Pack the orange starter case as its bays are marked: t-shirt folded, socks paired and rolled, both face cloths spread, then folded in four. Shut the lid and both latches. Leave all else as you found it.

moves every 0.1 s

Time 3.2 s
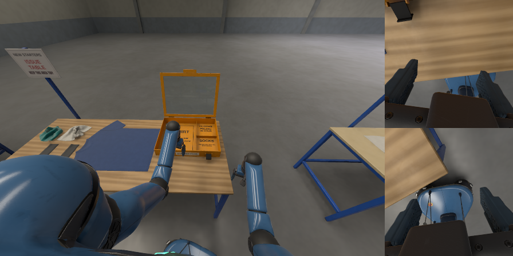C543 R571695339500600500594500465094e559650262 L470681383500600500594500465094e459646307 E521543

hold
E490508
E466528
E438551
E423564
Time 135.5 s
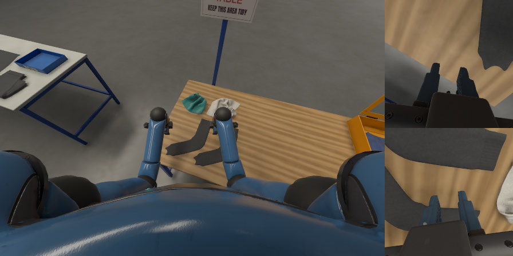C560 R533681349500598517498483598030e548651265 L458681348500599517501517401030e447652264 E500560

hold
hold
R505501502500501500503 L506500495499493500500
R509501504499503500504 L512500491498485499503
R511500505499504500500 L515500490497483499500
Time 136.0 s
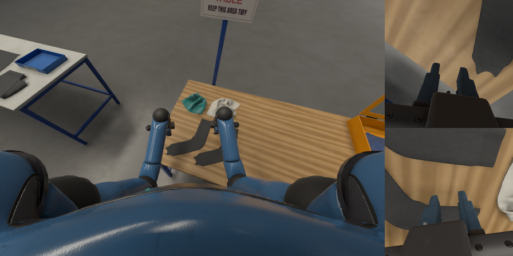C560 R535681350500599516501484599030e548651266 L461681346498599515515515402030e447652264 E500560

R511500505500503500506 L515501490497483499504
R511501504500503500500 L515501490498483498500
R510501504499503500500 L514501490498484498504
R510501504499503500500 L514501489498484498500
R510501504499503500503 L514501489498484498500
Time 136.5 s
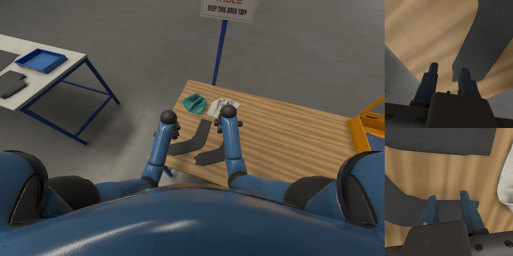C560 R541682352501599515507485599039e549651268 L469682340497599510545510411034e449652263 E500560

R510501504499503500500 L514501489498484498500
R511502504499504500500 L515502490498485498500
R511502504499503500500 L515502490498485498503
R510502504499503500500 L514502489498485498500
R510502503499503500500 L514502488499485499500
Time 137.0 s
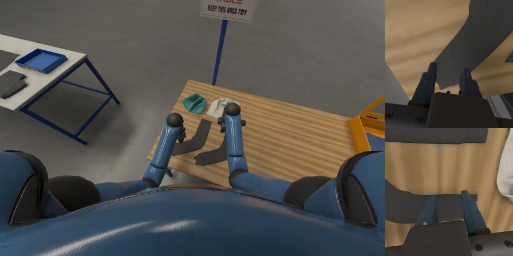C560 R546683354502599513513487598039e550650271 L477683335498600506567506426037e450652262 E500560

R510503503499503500503 L514503488499486499500
R511503504499503500500 L514503489499486498500
R511503504498503500504 L514503489499486498500
R510503503498503500500 L515504488499486499500
R510503503499503500505 L515504488499486499500
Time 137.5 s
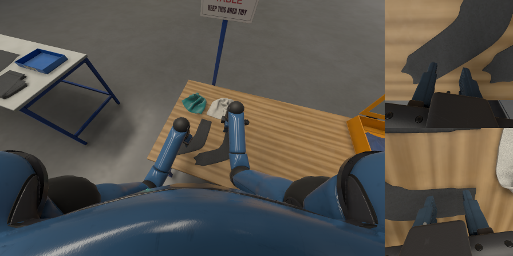C560 R553685357502599510519490598044e551649274 L485685328499600504586503449037e450652259 E500560

R511504503499503500500 L515504488500486498500
R510504503499502500500 L514504488500486498500
R510504503498502500500 L514504488500487499500
R510505503498503501500 L514505488499487499503
R510505503499503501500 L515505487499487499500
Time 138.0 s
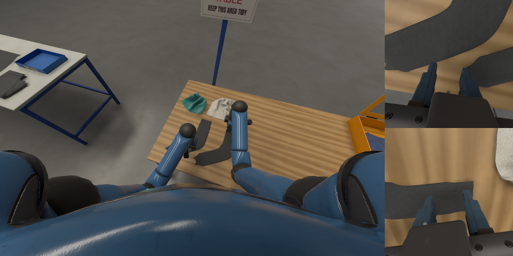C560 R558687358502600507523493597044e553648277 L493687322500600504596501471037e450653257 E500560

R511505503499503500500 L515505487500487499500
R511505502498502500500 L514505488500487499500
R510505502498502500500 L514505488500487499500
R510506502498503500500 L515506488500488500500
R510506503499503500500 L514507488500488500500
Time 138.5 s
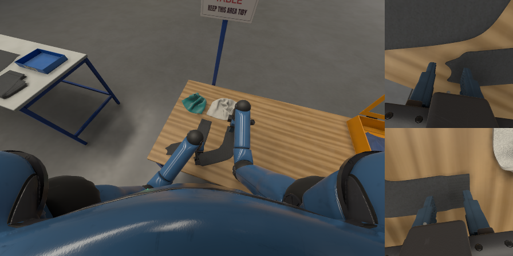C560 R564691360501600503529496596044e555647279 L502691315500600504600501498040e451653255 E500560

R510510503499502501500 L514510487499488500500
R510514502498502501500 L515513486498488499500
R510518502498502501500 L515517486498489499500
R509518502498502500500 L513519488498490500500
R506512501 L508513492498494500500
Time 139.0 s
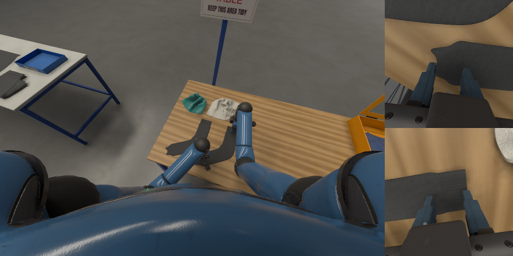C560 R569699361500600500532500595044e557646282 L509699308499600500598501518040e451653254 E500560

R502504500500501500500 L503504497499498499500
hold
L499499500
hold
R500502500 L501502501
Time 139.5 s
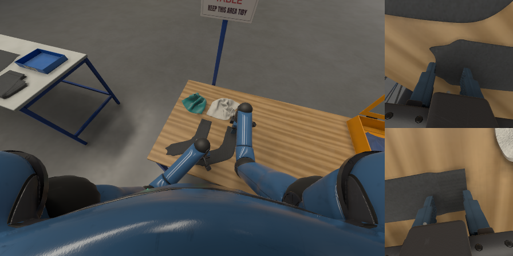C560 R570700361500600500533500594044e557646282 L509700308500600500598500519040e451653254 E500560

R500505500 L502506501
R499506500 L502507501
R499506500 L502506501
R500503500500499500500
hold
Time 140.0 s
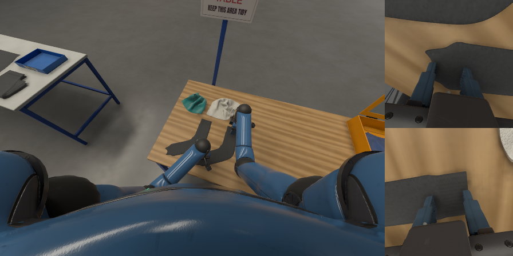C560 R570703361500600500532500595044e557646282 L510703308500600500598500519040e452653254 E500560

hold
L500500500
R500500500
R500501500 L500501500
R500502500 L500502500
R500503500 L500502500
R500503500 L500502500
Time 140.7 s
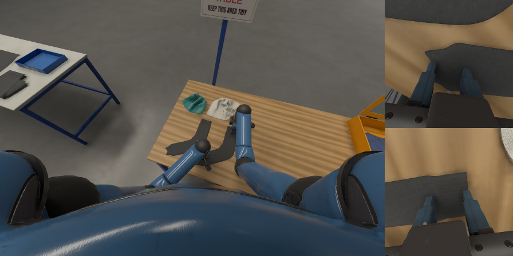C560 R570704361500600500532500595044e557646282 L510703308500600500598500519040e452653254 E500560

R500503500 L500502500
R499502500
R499502500
R500503499500500500495 L500501500500500500495
R500503498 L501501500
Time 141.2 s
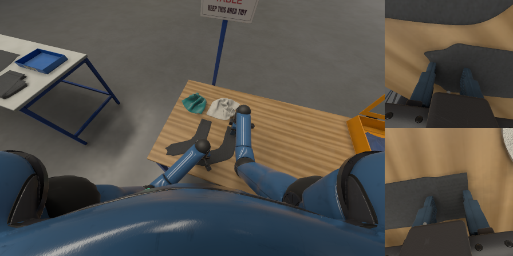C560 R570705361500600500532500595044e557646282 L510704308500600500598500519040e452653254 E500560

R499503498500500500490 L502501500500500500490
R499503497 L502501500
R499503496499500500490 L502501501500500500496
R499503497499500500494 L502501501
R499503497499500500490 L502501500500500500496
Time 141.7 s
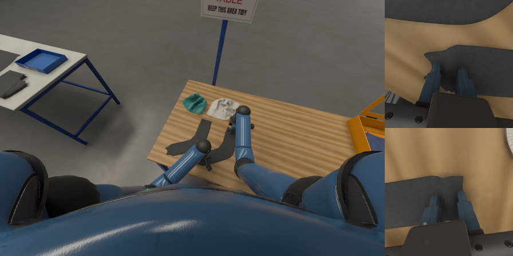C560 R569705360500600500532500595024e557646281 L511705308500600500598500519023e453653255 E500560

R500503496 L502502500
R500503496500500501494 L502502501500500500495
R499503496
R499504497499500500495 L502502500500500500496
R499504497 L502502500
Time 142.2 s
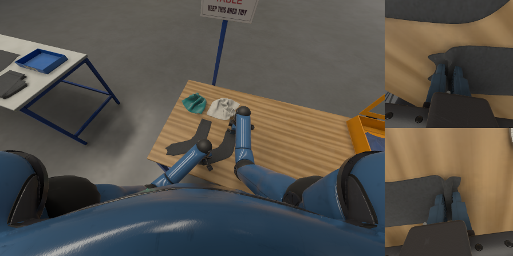C560 R569705359500600501532499595014e557647280 L512705309500600500598500519014e453653255 E500560

R499504497499501500493 L502502501500500500493
R499504496499501500493 L503502501500500500493
R499503495 L503502500500500500495
R499504495 L503502500
R499504496 L503502501
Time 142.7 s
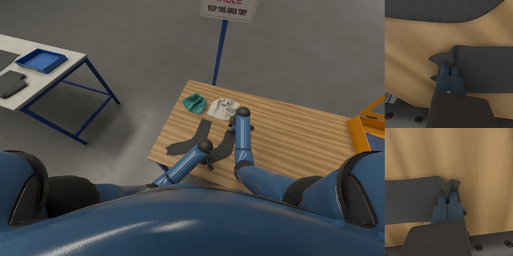C560 R568705358500600500533499595005e557647279 L513705309500600500598499519002e454652256 E500560

hold
R500504497
L501502500
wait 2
R500496497500500500500 L500494499501500500500
R499488495501500500500 L499487497503500499500
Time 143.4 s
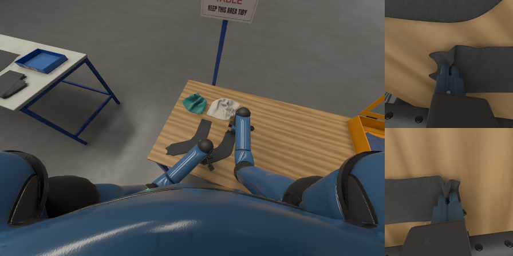C560 R568704357500600500533500595005e556648278 L514704309500600501598499519002e454652256 E500560

R498483495502500500500 L498483496504500499500
R497482495502500500500 L497481495504500499500
R496481495502499499500 L497481494505500499500
R496482495503499499500 L496482494504500499500
R496482494503500499500 L496483495504500498500
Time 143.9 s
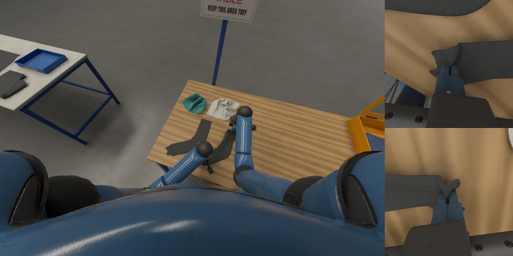C560 R566694354501600505532495595004e555649273 L512694306503600509598496518002e450653252 E500560

R496482494503500499500 L496482495504500498500
R494481494504500499500 L494481493504500499500
R491479493504500499500 L491479492505500499500
R488478492505500498500 L487478492505499498500
R484477492506500498500 L484477492505499498500
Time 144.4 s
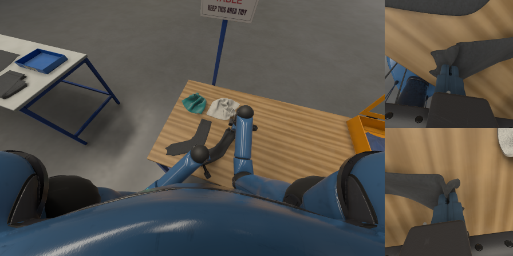C560 R562683350504599513532486594004e553651267 L508683302506598518598491518002e444653247 E500560

R481477492506500498500 L482477492506500498500
R480478492506500498500 L480478493506500499500
R480480494505500498500 L480480494505500499500
R481483496504500498500 L481483496504500499500
R482488499503500499500 L481488499503500499500
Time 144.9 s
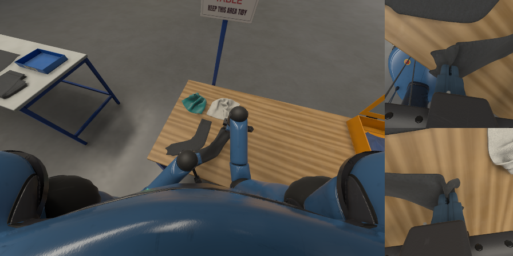C560 R553673347508597523531476592004e551652262 L499672299509596527598486517002e436653241 E500560

R483493501502500500500 L483493501
R485498504 L485499504
R486503506499500501500 L486504506499500501500
R487508509497500501500 L487508508498500501500
R487512510496500501500 L488511510497500501500
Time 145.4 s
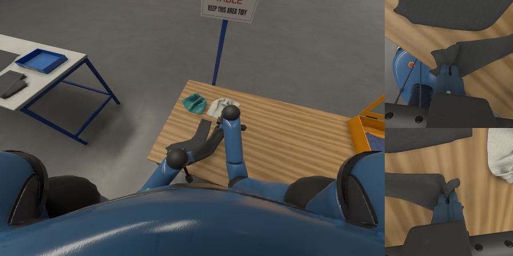C560 R543672349508597523531475592004e549651265 L489671301509596527598486517002e433652236 E500560

R487514512495500502500 L487514512497500501500
R488516512495500502500 L487516513496500501500
R488517513495500502500 L488517513496500502500
R488517513494500502500 L489517513496500502500
R489516512495500502500 L489516513496500501500
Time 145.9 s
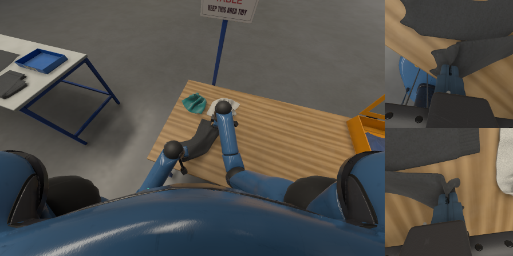C560 R536681356505599513532486594004e547649274 L482680308506598520598490518002e436652236 E500560

R489515512496500502500 L489516512496500501500
R488514512497500502500 L489515511496499502500
R488513511497500501500 L489513511497499502500
R489513511497500501500 L489512511497500501500
R490513511497500501500 L489513511496500501500
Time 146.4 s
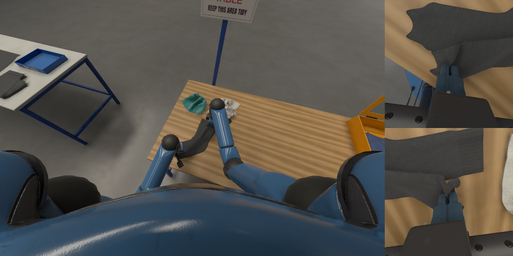C560 R530689362502600506532494594004e544646282 L476688314504599512598494519002e440653238 E500560

R490513511498500501500 L489513511496500502500
R490513511498500501500 L490513511497500502500
R490513511498500501500 L490513511497500501500
R490512511498500501500 L490513511496500501500
R490513510498500501500 L491513511496500502500
